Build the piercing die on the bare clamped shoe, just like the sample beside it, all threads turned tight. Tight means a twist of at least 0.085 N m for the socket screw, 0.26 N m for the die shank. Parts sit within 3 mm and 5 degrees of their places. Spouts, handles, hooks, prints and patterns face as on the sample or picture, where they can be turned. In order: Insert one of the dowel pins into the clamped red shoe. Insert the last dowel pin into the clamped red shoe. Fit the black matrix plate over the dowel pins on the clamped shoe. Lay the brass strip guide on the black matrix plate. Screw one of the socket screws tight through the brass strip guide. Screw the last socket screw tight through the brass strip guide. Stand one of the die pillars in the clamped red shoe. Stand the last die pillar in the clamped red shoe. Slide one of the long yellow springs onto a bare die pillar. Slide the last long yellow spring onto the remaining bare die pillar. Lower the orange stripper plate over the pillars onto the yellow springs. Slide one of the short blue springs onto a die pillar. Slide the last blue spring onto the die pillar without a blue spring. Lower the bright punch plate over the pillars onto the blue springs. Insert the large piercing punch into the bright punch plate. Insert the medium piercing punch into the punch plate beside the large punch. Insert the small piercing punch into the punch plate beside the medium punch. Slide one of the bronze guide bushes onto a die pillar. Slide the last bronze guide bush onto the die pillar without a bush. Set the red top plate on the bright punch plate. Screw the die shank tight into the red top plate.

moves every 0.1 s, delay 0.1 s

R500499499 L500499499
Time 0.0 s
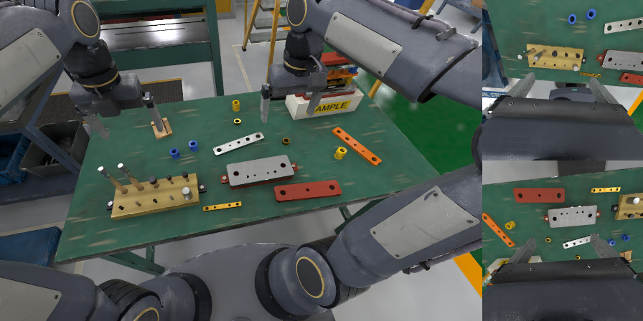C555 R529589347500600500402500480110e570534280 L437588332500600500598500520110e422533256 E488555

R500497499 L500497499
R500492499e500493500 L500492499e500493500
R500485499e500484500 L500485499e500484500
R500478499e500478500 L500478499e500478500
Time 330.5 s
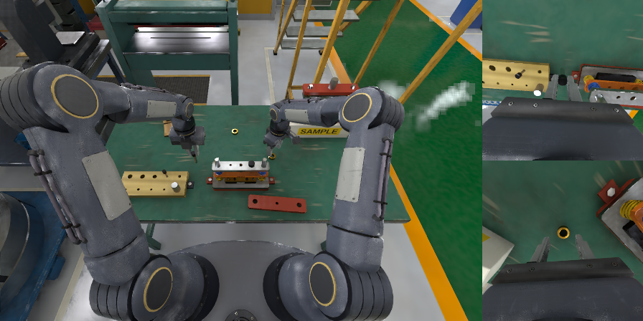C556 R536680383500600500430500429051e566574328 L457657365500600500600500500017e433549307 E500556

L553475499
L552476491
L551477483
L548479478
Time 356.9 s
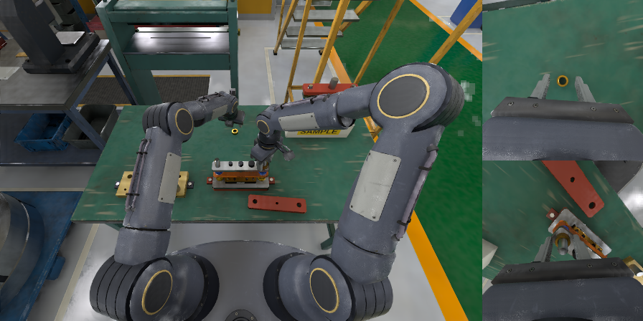C556 R521660352500600500430500429041e564551310 L492679422510591541597500474050e457588335 E500556

R500491499 L500507498
R500482498 L500513497
R501471496500498500500 L500520496
R503470491500494500500 L500523496
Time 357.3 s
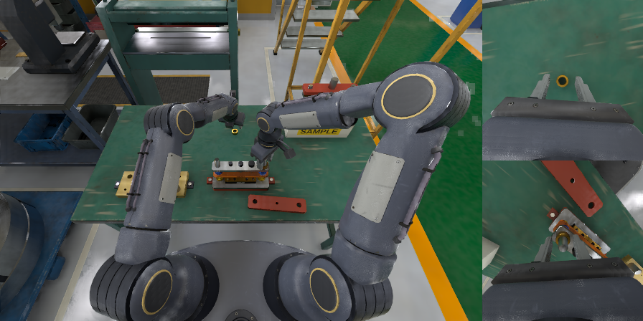C556 R521657352500600500430500429041e565550308 L492681422510591541597500474050e458589335 E500556

R507481486500489500500 L500520498
R510498480500485500500 L500513499500500499460
R512515476500483500500 L500505499500500499460
R512524474500482500535 L500500499500500500460
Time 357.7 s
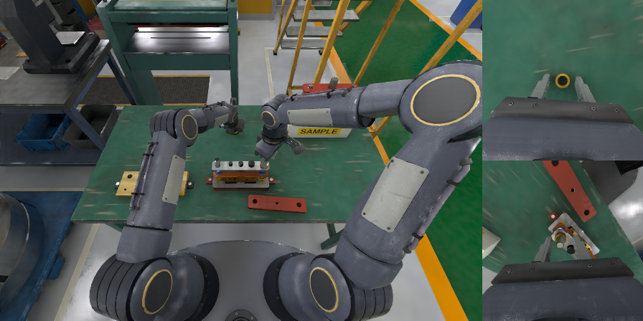C556 R525650346500600500443500418041e570545301 L492690421511591541597500474050e458595337 E500556

R513529474500481500500 L500499499500500500460
R513529474500481500500 L500499499500500500465
R513530474500481500500
R513531475500482500500
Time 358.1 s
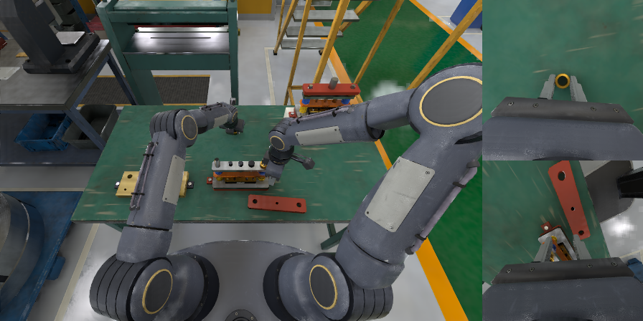C556 R529661337500600500464500407048e572546302 L492690421511591541597500474029e458595337 E500556

R513536475500482500500
R510535479500485500500
R505528487500491500500
R502518494500496500500
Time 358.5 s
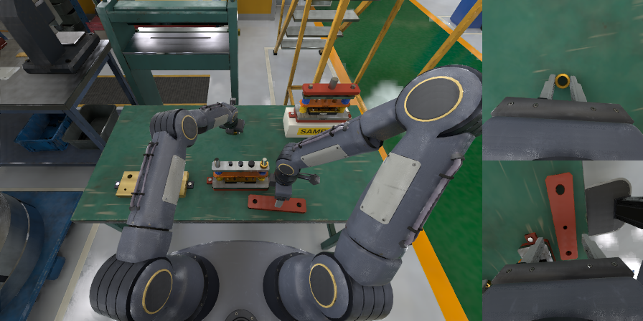C556 R534675327500600500488500401076e572550307 L492690421511591541597500474028e458595337 E500556

hold
R500502499
hold
hold
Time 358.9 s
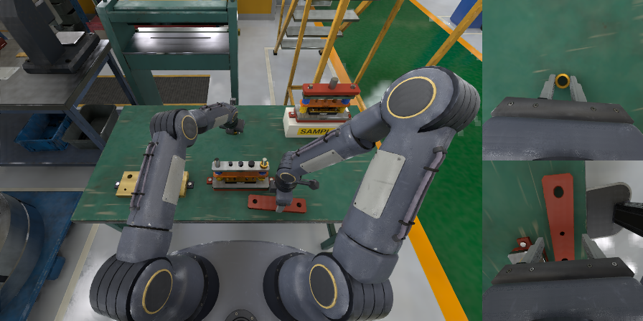C556 R535680326500600500492500400076e570553310 L492690421511591541597500474028e458595337 E500556

hold
hold
hold
R499499500
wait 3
L499491498
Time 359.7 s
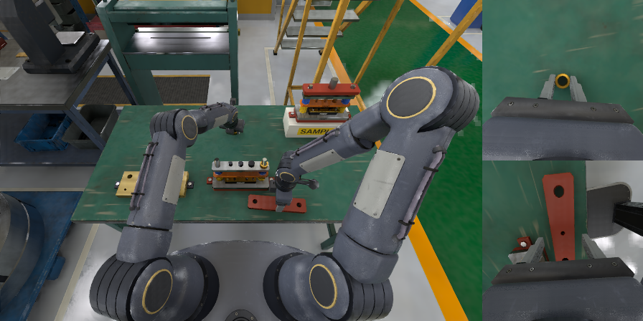C556 R535680326500600500492500400076e570553310 L492690421511591541597500474028e458595337 E500556

L498482494
L497471485501498500500
L495466474500497500500
L493465466500496500500
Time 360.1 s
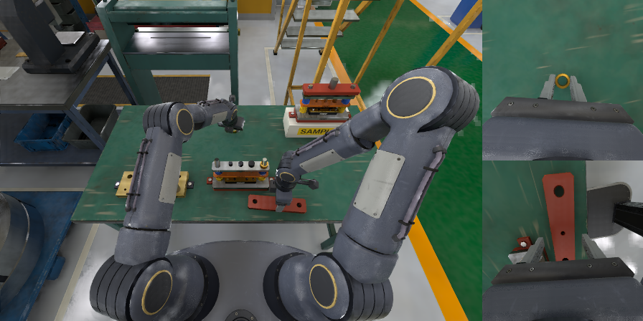C556 R535680326500600500492500400076e570553310 L492682417510590541597500476028e458588334 E500556

L492467462500496500500
L491468458500496500500
L490468454499495500500
L490470452499495500500
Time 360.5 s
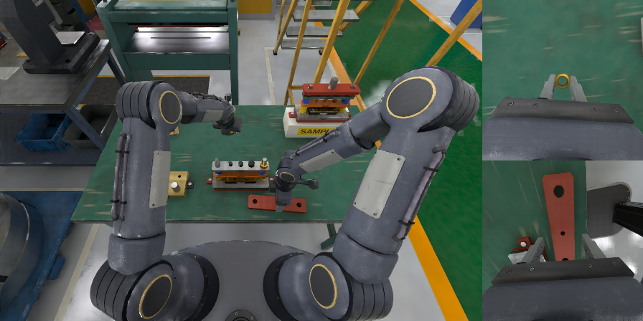C556 R535680326500600500492500400076e570553310 L488669401508590542598500481028e457567325 E500556

L490471452499495501500
L489470450500494501500
L489471450500494500500
L490471448499494500500
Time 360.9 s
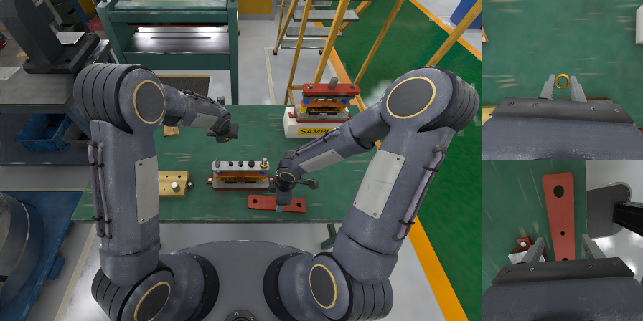C556 R535680326500600500492500400076e570553311 L484657381504590542599500489028e457549309 E500556

L489474448499495500500
L489476448499495501500
L490482453500495501500
L493491464500496500500
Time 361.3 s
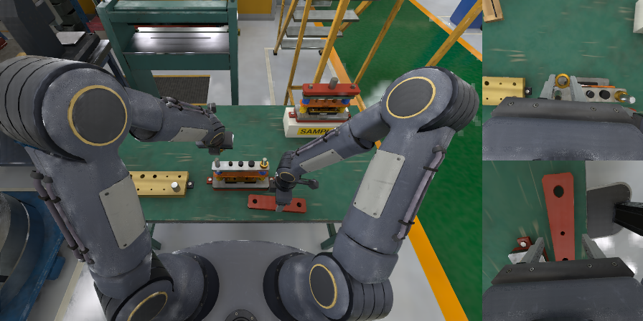C556 R535680326500600500492500400076e570553311 L480646361502591542600500497028e455537291 E500556

L496501479500497500500
L498503491
Le498500502
L499499499
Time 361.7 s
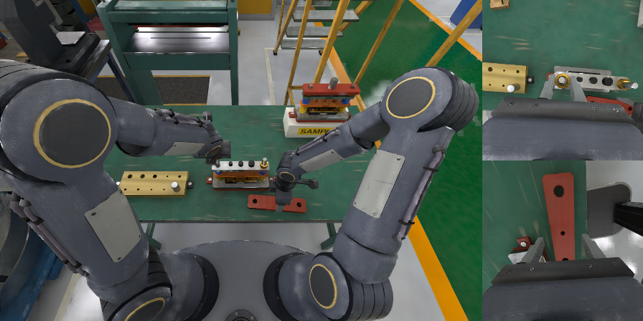C556 R535680326500600500492500400076e570553311 L478646353500591542600500500028e455534283 E500556

hold
hold
L501503499
L501507499
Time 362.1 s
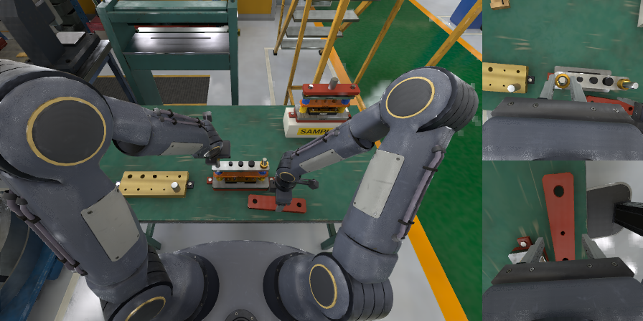C556 R535680326500600500492500400076e570553311 L478646353500591542600500500028e454534283 E500556

L500509499
L500507499
L499504499
hold
